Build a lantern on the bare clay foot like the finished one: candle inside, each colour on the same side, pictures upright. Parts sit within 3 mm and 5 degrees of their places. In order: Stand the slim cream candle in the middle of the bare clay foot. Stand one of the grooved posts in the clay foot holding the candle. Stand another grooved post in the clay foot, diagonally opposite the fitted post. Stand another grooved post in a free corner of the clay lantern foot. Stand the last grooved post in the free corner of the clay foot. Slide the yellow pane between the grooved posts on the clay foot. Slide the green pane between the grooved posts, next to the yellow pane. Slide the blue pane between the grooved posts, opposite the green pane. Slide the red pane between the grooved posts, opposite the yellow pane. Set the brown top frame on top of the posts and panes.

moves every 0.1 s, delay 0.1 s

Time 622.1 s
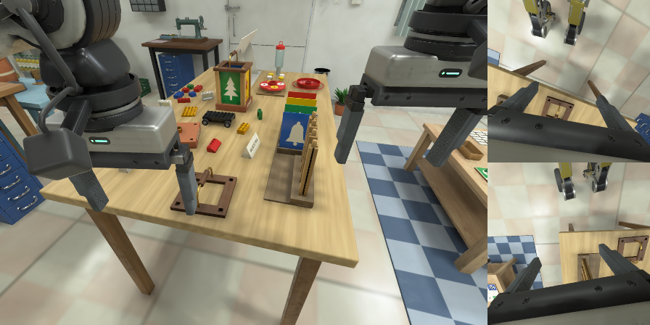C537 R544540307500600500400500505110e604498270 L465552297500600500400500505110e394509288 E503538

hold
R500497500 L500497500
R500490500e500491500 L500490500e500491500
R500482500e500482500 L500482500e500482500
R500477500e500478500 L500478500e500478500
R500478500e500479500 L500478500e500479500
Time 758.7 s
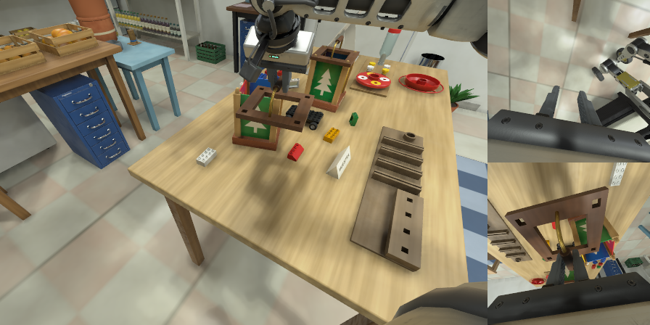C545 R517553365519588545407500538015e575510318 L386564278500600501586500448036e369521208 E480545

R492490550501495500500
R492491550501496500500
R492492550501496500500
R492494549501496500500
R493496546501496500500
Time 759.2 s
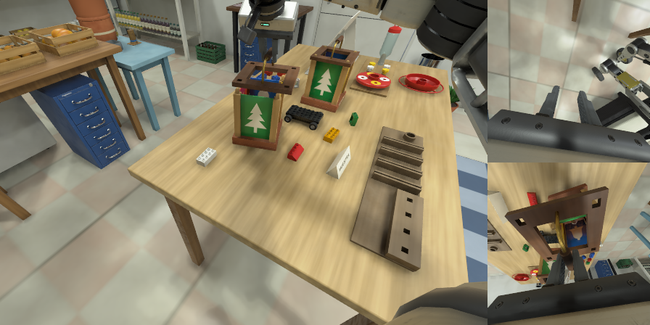C545 R513547395514588546404500529015e561509322 L386564278500600501586500448036e369521208 E480545

R494501536501497499500
R496506525502498499500
R498512513
R499516504
R500512500500500500500
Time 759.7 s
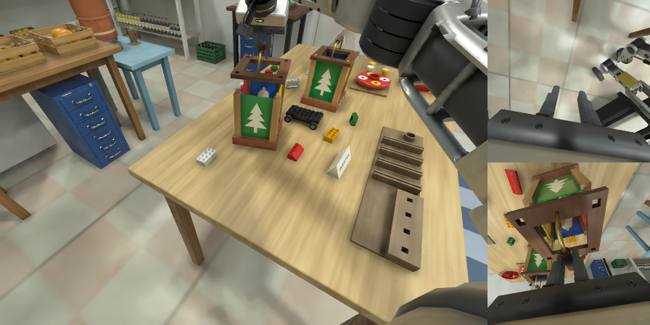C545 R511549409513587548403500526015e545512324 L386564278500600501586500448036e369521208 E480545

R500504500
hold
hold
hold
R499506500
R499512500
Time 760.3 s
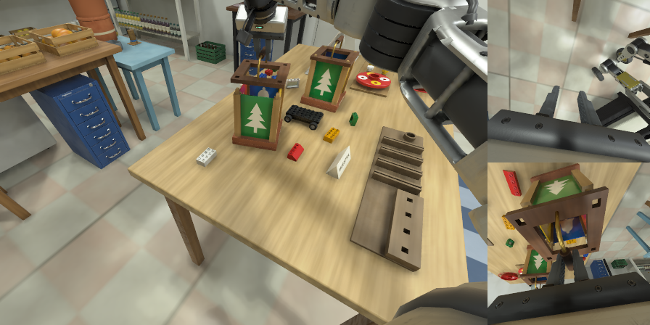C545 R511552409513587548403500526015e545513324 L386564278500600501586500448036e369521208 E480545

R500516501
R500516500
R500514500
R500512500
R500507500
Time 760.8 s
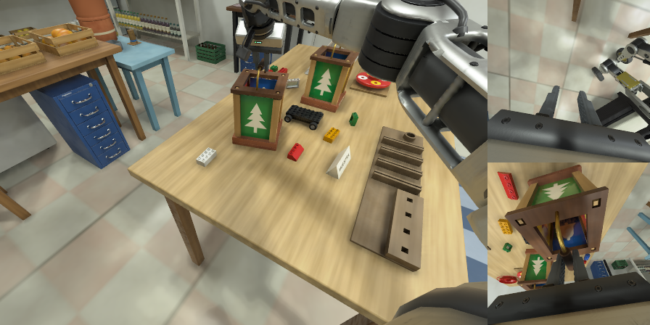C545 R510559409513587548403500526015e546517325 L386564278500600501586500448036e369521208 E480545

hold
hold
R500502500500500500525
hold
hold
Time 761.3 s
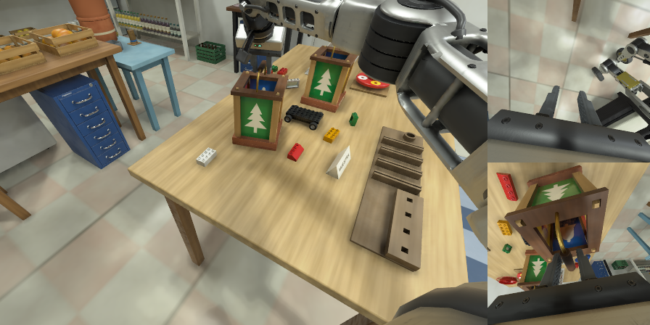C545 R510561409513587548403500526040e547518325 L386564278500600501586500448036e369521208 E480545

hold
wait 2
R500493496
R498484492
R497473488
R496465486
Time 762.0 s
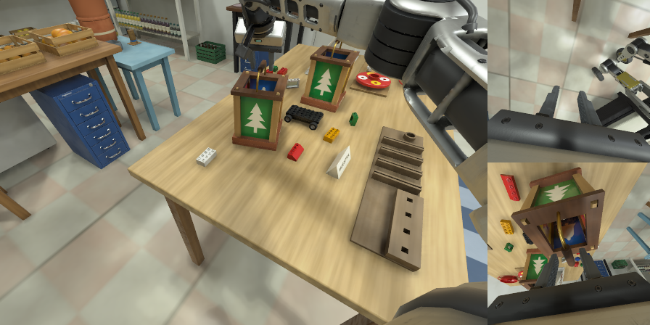C545 R510557407513587548403500526040e548516325 L386564278500600501586500448036e369521208 E480545

R497459489
R498460492
R499469495
R499480497
R499491499
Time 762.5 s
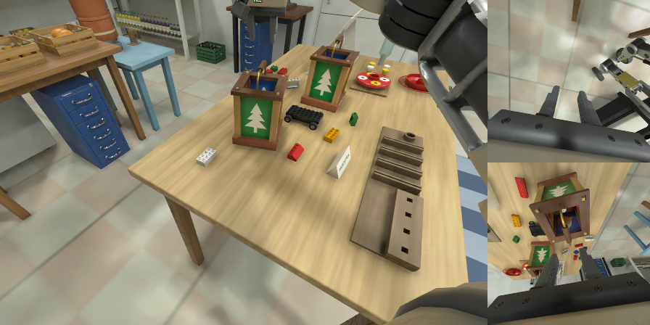C545 R509538402513587548403500526040e548507323 L386564278500600501586500448036e369521208 E480545

R500497500
hold
hold
hold
hold
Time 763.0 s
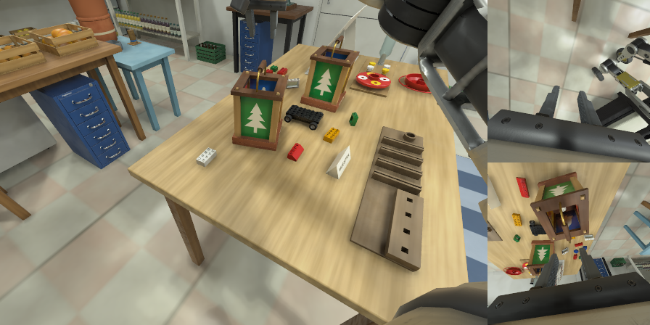C545 R509536402513587548403500526040e548505322 L386564278500600501586500448036e369521208 E480545

hold
hold
hold
hold
hold
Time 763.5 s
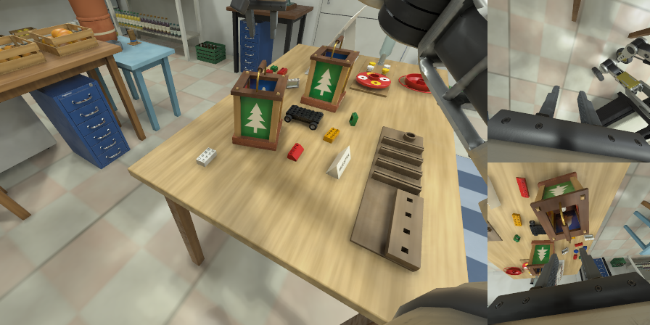C545 R509536402513587548403500526040e548505322 L386564278500600501586500448036e369521208 E480545

done
